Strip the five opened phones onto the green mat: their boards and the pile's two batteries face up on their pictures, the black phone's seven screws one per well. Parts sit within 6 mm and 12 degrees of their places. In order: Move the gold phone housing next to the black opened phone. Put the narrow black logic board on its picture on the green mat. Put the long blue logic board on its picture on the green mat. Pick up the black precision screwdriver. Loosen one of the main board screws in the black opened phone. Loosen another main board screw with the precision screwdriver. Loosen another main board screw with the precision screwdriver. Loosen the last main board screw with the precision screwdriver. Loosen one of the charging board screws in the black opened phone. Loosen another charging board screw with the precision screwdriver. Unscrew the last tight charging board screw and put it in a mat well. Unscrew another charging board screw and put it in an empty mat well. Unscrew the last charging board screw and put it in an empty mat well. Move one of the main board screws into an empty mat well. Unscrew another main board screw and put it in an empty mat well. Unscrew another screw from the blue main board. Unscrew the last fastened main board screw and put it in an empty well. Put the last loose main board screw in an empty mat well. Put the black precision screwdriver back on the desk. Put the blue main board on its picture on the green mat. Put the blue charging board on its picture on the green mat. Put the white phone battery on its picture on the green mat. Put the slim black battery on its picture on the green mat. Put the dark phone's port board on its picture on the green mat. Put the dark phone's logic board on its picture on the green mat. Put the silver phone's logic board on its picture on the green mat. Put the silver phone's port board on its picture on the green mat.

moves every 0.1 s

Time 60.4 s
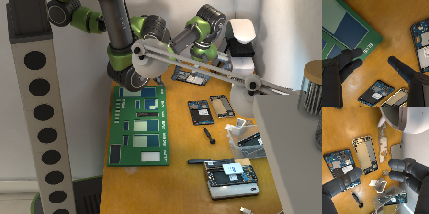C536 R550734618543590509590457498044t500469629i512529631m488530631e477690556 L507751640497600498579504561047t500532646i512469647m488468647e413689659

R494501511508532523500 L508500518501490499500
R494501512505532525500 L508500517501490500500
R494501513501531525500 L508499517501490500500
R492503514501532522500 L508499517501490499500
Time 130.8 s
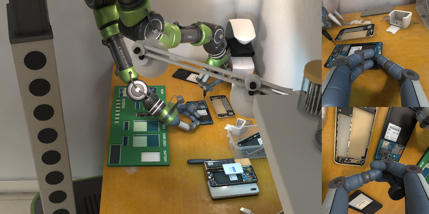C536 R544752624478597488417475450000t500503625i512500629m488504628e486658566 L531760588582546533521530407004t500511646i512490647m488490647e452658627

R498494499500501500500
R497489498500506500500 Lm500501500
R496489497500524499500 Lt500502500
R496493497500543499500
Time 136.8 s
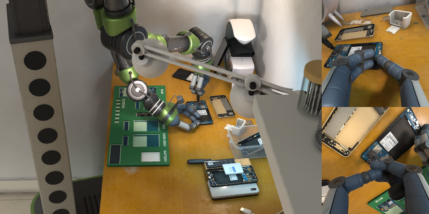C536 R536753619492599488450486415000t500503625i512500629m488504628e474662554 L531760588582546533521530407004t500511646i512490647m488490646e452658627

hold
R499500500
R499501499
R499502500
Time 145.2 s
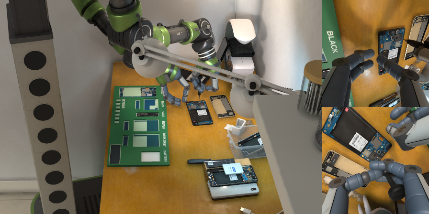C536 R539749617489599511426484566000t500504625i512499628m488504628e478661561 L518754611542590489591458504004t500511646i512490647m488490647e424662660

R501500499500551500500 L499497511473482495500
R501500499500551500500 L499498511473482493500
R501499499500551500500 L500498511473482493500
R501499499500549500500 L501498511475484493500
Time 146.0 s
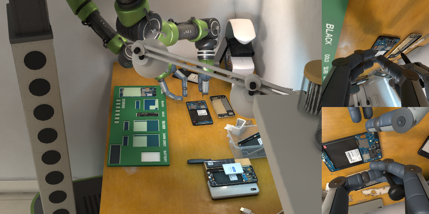C536 R539749617501599516499484599000t500504625i512499628m488504628e485658566 L519752616558575467579460547004t500511646i512490647m488490647e419661661

hold
R500500500500517500500 L504498506491495502500
R501500500500533500500 L508497512481491504500
R501499499501547500500 L513497516474487505500
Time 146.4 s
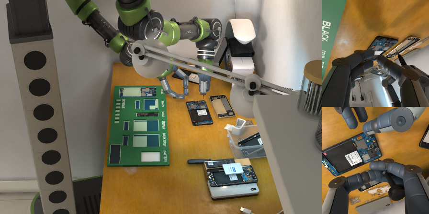C536 R540749617504599515521484596000t500504625i512499628m488504628e486658567 L521752618558572461577469556004t500511646i512490647m488490647e418661661

R501499499501550500500 L516498516472486504500
R501499499501551500500 L516498514473486502500
R501499499500551500500 L514499512477488500500
R501500499500551500500 L509499508485492500500
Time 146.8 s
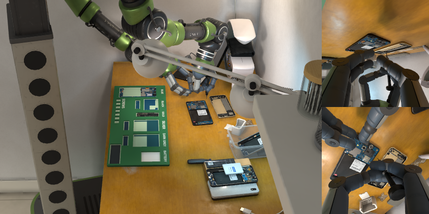C536 R541749617513599511572483567000t500504625i512499628m488504628e488657567 L527751623563560450567490573004t500511646i512490647m488490647e418661656

R501500499500551500500 L504500504
R501500499500552500500
R501499499501552500500
R501499499500551500500 L499501499500500499500
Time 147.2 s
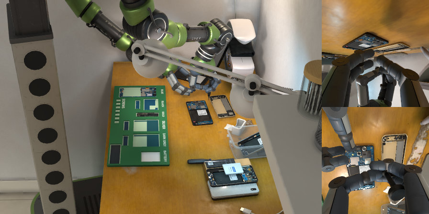C536 R541749616517599502598483514000t500504625i512499628m488504628e489657566 L527751623564558449566493575004t500511646i512490647m488490647e419662656

R501500499500551500500
R501500499500551499500
R501500499500551499500 L500500500500500500500
R502499499500551499500
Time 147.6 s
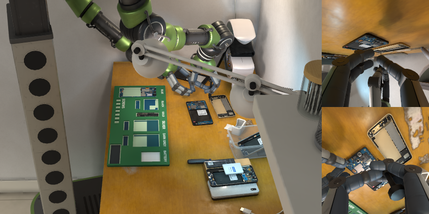C536 R542749616515598491588482457000t500504625i512499628m488504628e487659563 L527752623564558449566493575004t500511646i512490647m488490647e419662655

R502499500500551500500
R502499499501551500500 L499500499
R501500499500551499500
R502500498500552499500 L500501499
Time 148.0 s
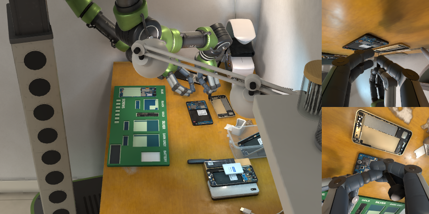C536 R543749616508598484548482414000t500504625i512499628m488504628e484660560 L527752623564558449566493575004t500511646i512490647m488490647e419662655

R502499499500552499500
R502499499500551500500
R502499499500551499500 L499500500
R502500499500551499500
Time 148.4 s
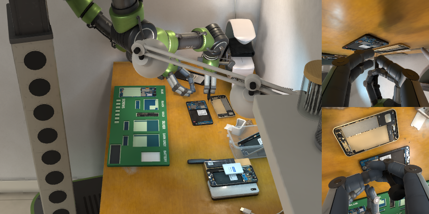C536 R544749615497598481490481402000t500504625i512499628m488504628e481661558 L527752623564558449566493575004t500511646i512490647m488490647e420662655

R501500499500550499500 L499501500
R501499500500542500500
R501499500500532500500
R501499500500519500500
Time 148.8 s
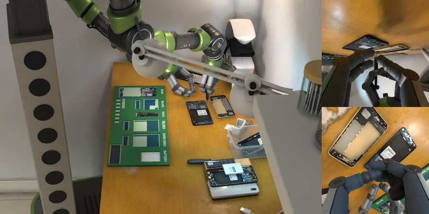C536 R544749615489598485447481417000t500504625i512499628m488504628e479661557 L527752623564558449566493575004t500511646i512490647m488490647e420662655

hold
hold
R498500500500500499500
hold
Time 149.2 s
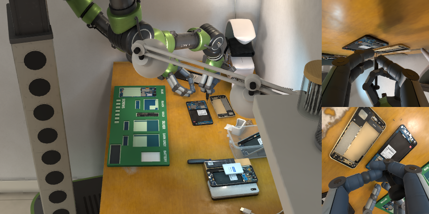C536 R544749615489598485443481420000t500504625i512499628m488504628e479661557 L527752623564558449566493575004t500511646i512490647m488490647e420662655

hold
R499499499
R499500499 L499503499
R499502499 L499508499
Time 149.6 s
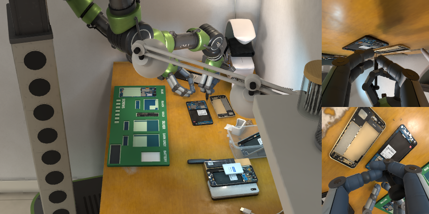C536 R544750615489598485443482420000t500504625i512499628m488504628e479661557 L527753623564558449566493575004t500511646i512490647m488490647e420662655

R499503499 L499511499
R500504499 L499511499
R500504499 L499509500500500499500
R499505499 L499507500
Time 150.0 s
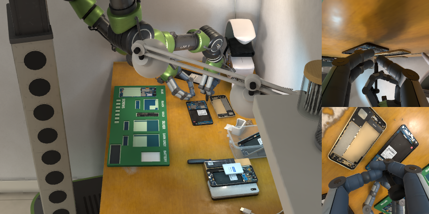C536 R544751615489598485443482420000t500504625i512499628m488504628e479661557 L527757623564557449566493575004t500511646i512490647m488490647e423662654

R499504499 L499505500
L499503499
hold
hold
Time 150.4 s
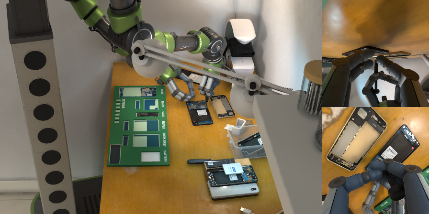C536 R544752615489598485443482420000t500504625i512499628m488504628e479661557 L527758623564557449566493575004t500511646i512490647m488490647e425663654

hold
L499501500
L499502500
hold
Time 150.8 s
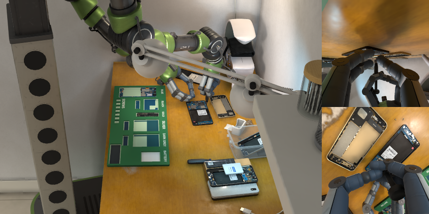C536 R544752615489598485443482420000t500504625i512499628m488504628e479661557 L527758623564557449566493575004t500511646i512490646m488490647e425663654

hold
hold
R500501500501500501500
R500502501
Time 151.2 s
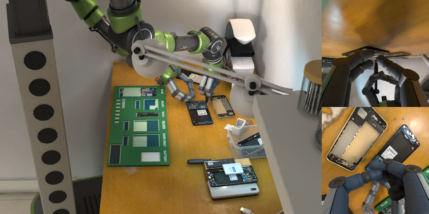C536 R544752615489598486443482420000t500504625i512499628m488504628e479661557 L527758623564557449566493575004t500511646i512490646m488490647e425663654

R500504501
R499504501
R499503500
Li500500501
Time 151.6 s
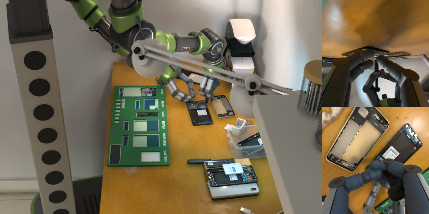C536 R544754615488598486443482420000t500504625i512499628m488504628e480661558 L527758623564557449566493575004t500511646i512490646m488490647e425663654

hold
hold
hold
R497500501500479500500
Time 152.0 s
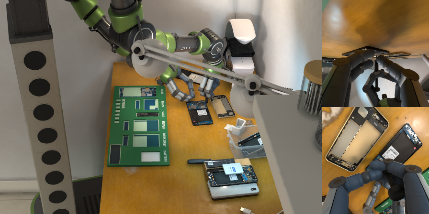C536 R544754615488598486444482419000t500504625i512499628m488504628e480661558 L527758623564557449566493575004t500511646i512490647m488490647e425663654

R494500503500457500500
R492500504500438500500
R490500502500429500500
R490500500501425500500
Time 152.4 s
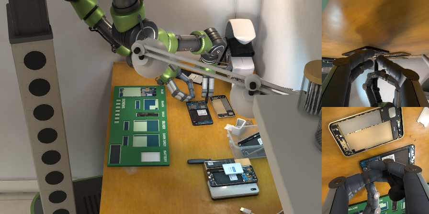C536 R542754616501598480509480402000t500504625i512499628m488504628e482660559 L527758623564557449566493575004t500511646i512490647m488490647e425663654

R490500497501424500500
R491500495501424501500
R492500493500424501500
R494500492500424501500 Li500499500
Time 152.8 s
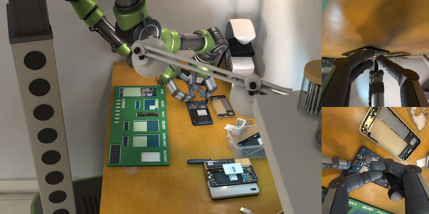C536 R539754614515598489582481446000t500504625i512499628m488504628e484660561 L527758623564557449566493575004t500511646i512490647m488490647e425663654

R496500490500424501500
R499500490500424501500
R501500489500424501500
R502500490499424501500
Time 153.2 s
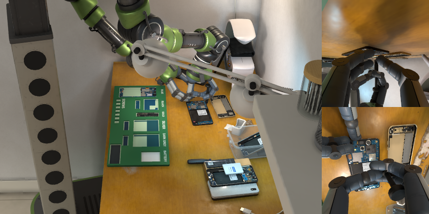C536 R539754611518598505594481530000t500504625i512499628m488504628e486659563 L527758623564557449566493575004t500511646i512490646m488490647e425663654

R504500491499424500500
R507500493499424500500
R509500494499423500500
R510500496499423500500
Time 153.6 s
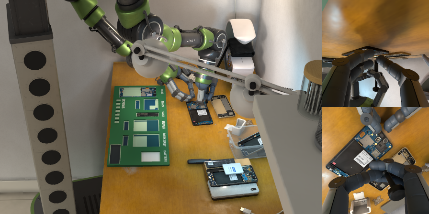C536 R541754609507598517536481592000t500504625i512499628m488504628e486659563 L527758623564557449566493575004t500511646i512490646m488490647e425663654

R510500498500423499500
R509500500500424499500
R509500502500424499500
R508500505500424499500 Li500500501
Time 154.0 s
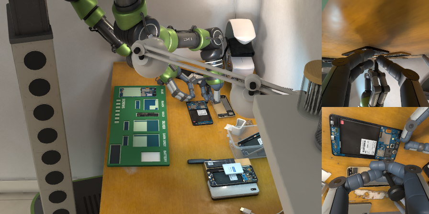C536 R544754610491598517451481585000t500504625i512499628m488504628e483660562 L527758623564557449566493575004t500511646i512490646m488490647e425663654

R507500507500424499500
R505500508500424499500
R503500509500424499500
R501500509500427499500
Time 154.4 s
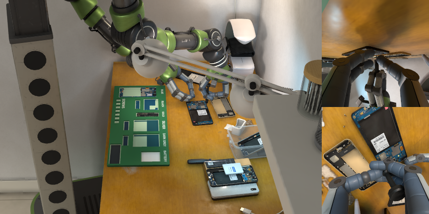C536 R546754612481598504403480515000t500504625i512499628m488504628e481660560 L527758623564557449566493575004t500511646i512490647m488490647e425663654

R500500509500431499500
R499500507501442499500
R498500503501463499500
R498500500501482499500 Li500499500
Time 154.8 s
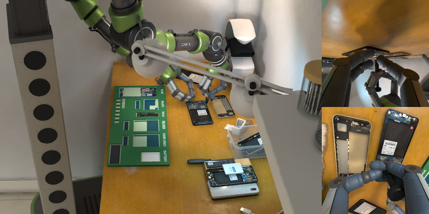C536 R546753614483598493412481456000t500504625i512499628m488504628e480661559 L527758623564557449566493575004t500511646i512490647m488490647e425663654

R498498499
R498496499
R499495499
R499495500
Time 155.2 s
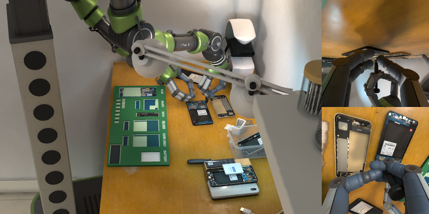C536 R545753614483598493413482454000t500504625i512499628m488504628e479661558 L527758623564557449566493575004t500511646i512490646m488490647e425663654

R499496500 Li500499501
hold
hold
hold
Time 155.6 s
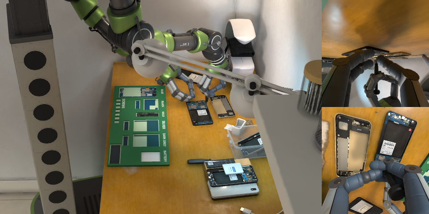C536 R545752614483598493413482454000t500504625i512499628m488504628e479661557 L527758623564557449566493575004t500511646i512490647m488490647e425663654

hold
hold
hold
R500499499
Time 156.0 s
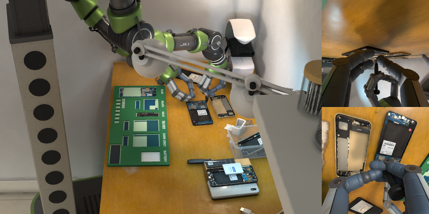C536 R545752614483598493413482454000t500504625i512499628m488504628e479661557 L527758623564557449566493575004t500511646i512490647m488490647e425663654

R499494497500501500500
R499489495500505500500
R497489494500523500500
R497493493500542500500
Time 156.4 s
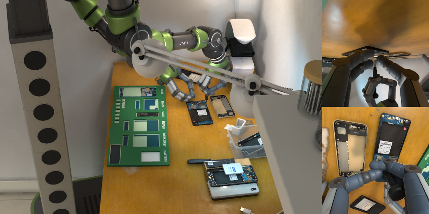C536 R545749613482598495408481466000t500504625i512499628m488504628e478661556 L527758623564557449566493575004t500511646i512490647m488490647e425663654

R497497493500556500500
R499498493499562499500
R498499493499564499500
R498499492500564499500
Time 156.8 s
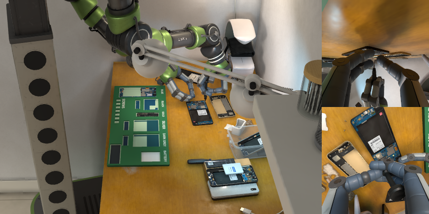C536 R544749611483598508408481535000t500504625i512499628m488504628e478661557 L527758623564557449566493575004t500511646i512490647m488490647e425663654

R497499491500564500500
R497499490500564500500
R496499490500564500500
R496499491499563500500
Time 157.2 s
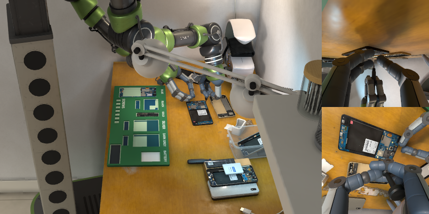C536 R543749608493598518457481588000t500504625i512499628m488504628e479661558 L527758623564557449566493575004t500511646i512490647m488490647e425663654

R496499491499563500500
R496498492499563500500
R496499491500564500500
R497499491500564500500
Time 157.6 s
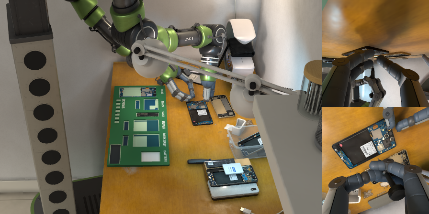C536 R542748605507598517529481594000t500504625i512499628m488504628e481660559 L527758623564557449566493575004t500511646i512490647m488490647e425663654

R497499491500563500500
R496499491500563500500
R496498491500563500500
R496499491500564500500
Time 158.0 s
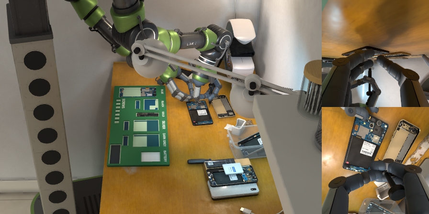C536 R542748602517598508585481550000t500504625i512499628m488504628e482661558 L527758623564557449566493575004t500511646i512490647m488490647e425663654

R497499491500564501500
R497499491500563501500
R497499492500563500500
R497499492500563500500
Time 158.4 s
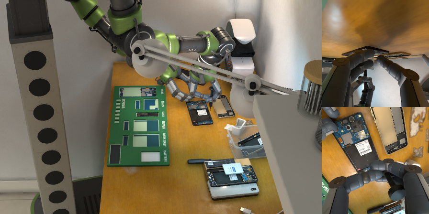C536 R541748599518598494596482479000t500504625i512499628m488504628e480661555 L527758623564557449566493575004t500511646i512490647m488490647e425663654

R496499492500564500500
R497498492500564500500
R497499491500564500500
R498499491500563500500
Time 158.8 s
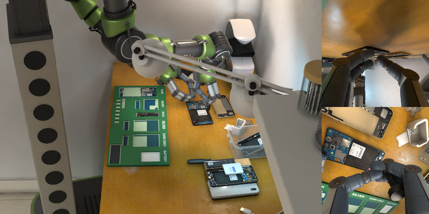C536 R540748596509598483556481419000t500504625i512499628m488504628e475662551 L527758623564557449566493575004t500511646i512490647m488490647e425663654

R497499491500563500500
R497499491500563499500
R497499491500564499500
R497500492500563499500
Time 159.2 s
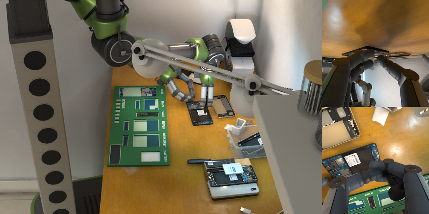C536 R539747593495598481486481403000t500504625i512499628m488504628e468663547 L527758623564557449566493575004t500511646i512490647m488490647e425663654

R498499494501563499500
R498501495501558499500
R498506495501541499500
R499511496500522500500
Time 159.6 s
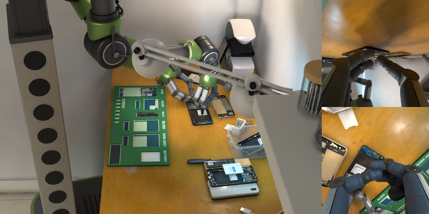C536 R538749591486598488433482428000t500504625i512499628m488504628e464663544 L527758623564557449566493575004t500511646i512490647m488490647e425663654

R499512497
R499510498
R499506499500500499500
hold
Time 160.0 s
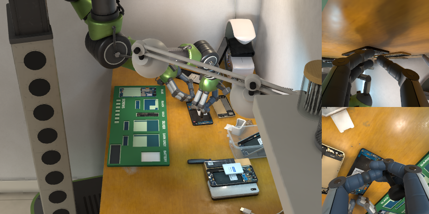C536 R538752590486598488430482431000t500504625i512499628m488504628e464663545 L527758623564557449566493575004t500511646i512490647m488490647e425663654

Li500498501
hold
hold
R500500501
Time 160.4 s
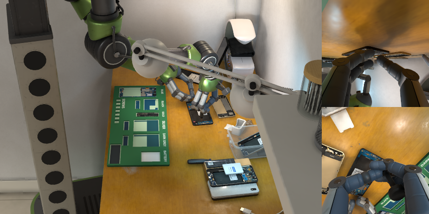C536 R538752590486598488430482431000t500504625i512499628m488504628e464663544 L527758623564557449566493575004t500511646i512490647m488490647e425663654

R500502501
R500504501500499500500
R500505501
hold
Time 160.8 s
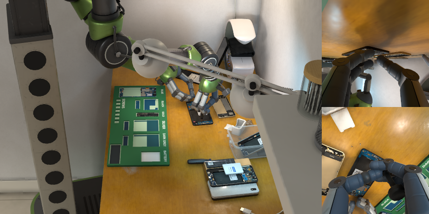C536 R539753591486598488431482430000t500504625i512499628m488504628e465663545 L527758623564557449566493575004t500511646i512490647m488490647e425663654

R499502500
hold
hold
hold
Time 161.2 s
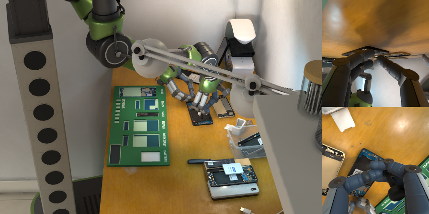C536 R539753591486598488431482430000t500504625i512499628m488504628e465663545 L527758623564557449566493575004t500511646i512490647m488490647e425663654

hold
hold
hold
hold
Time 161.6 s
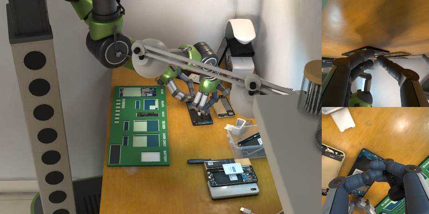C536 R539754591486598488431482430000t500504625i512499628m488504628e465663545 L527758623564557449566493575004t500511646i512490647m488490647e425663654

hold
hold
hold
R499498499
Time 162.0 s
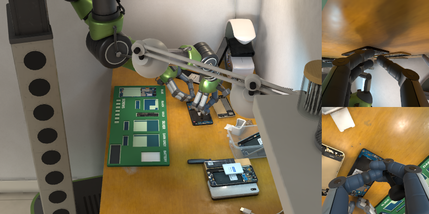C536 R538754591486598488431482430000t500504625i512499628m488504628e465663545 L527758623564557449566493575004t500511646i512490647m488490647e425663654

R499497500 Li500497501
R499496500
hold
hold
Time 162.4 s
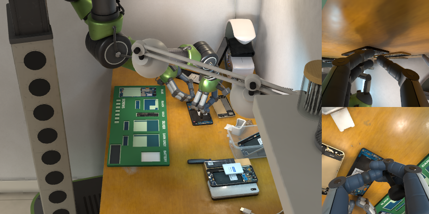C536 R538753591486598488431482430000t500504625i512499628m488504628e464663545 L527758623564557449566493575004t500511646i512490647m488490647e425663654

hold
hold
hold
hold
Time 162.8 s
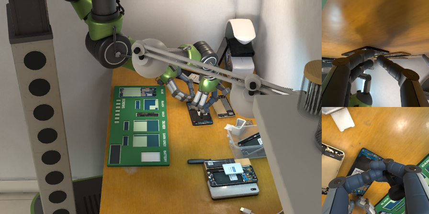C536 R538753591486598488431482430000t500504625i512499628m488504628e464663545 L527758623564557449566493575004t500511646i512490647m488490647e425663654

hold
hold
R499501499
R499502499
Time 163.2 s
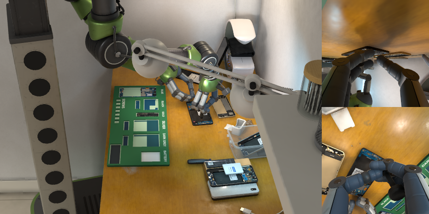C536 R538753591486598488431482430000t500504625i512499628m488504628e464663545 L527758623564557449566493575004t500511646i512490647m488490647e425663654

R499503499
hold
R500501500
hold
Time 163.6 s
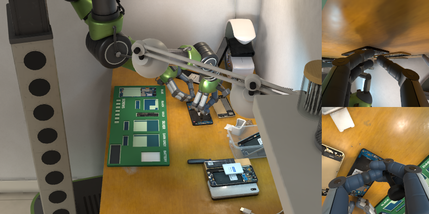C536 R538754591486598488431482430000t500504625i512499628m488504628e465663545 L527758623564557449566493575004t500511646i512490647m488490647e425663654

hold
hold
hold
hold
